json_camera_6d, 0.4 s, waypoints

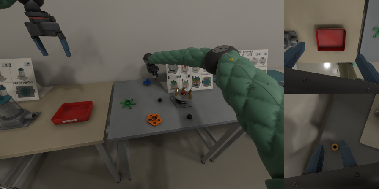R 132 -192 948, 37 52 77, 65 44 -62, 34. L -417 -200 461, -1 81 58, 100 5 -6, 110. Base. Camera 450, 0 -81 -58
{"right": {"position": [0.132, -0.192, 0.948], "rotation": [0.659, -0.732, 0.173, 0.652, 0.442, -0.615], "gripper": 0.034}, "left": {"position": [-0.417, -0.200, 0.461], "rotation": [0.076, -0.582, 0.809, 0.997, 0.051, -0.056], "gripper": 0.110}, "base": [0.000, 0.000, 0.000]}

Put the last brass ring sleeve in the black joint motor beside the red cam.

{"right": {"position": [0.136, -0.165, 0.962], "rotation": [0.657, -0.735, 0.166, 0.651, 0.443, -0.617], "gripper": 0.034}, "left": {"position": [-0.417, -0.200, 0.461], "rotation": [0.076, -0.582, 0.809, 0.997, 0.051, -0.057], "gripper": 0.110}, "base": [0.000, 0.000, 0.000]}
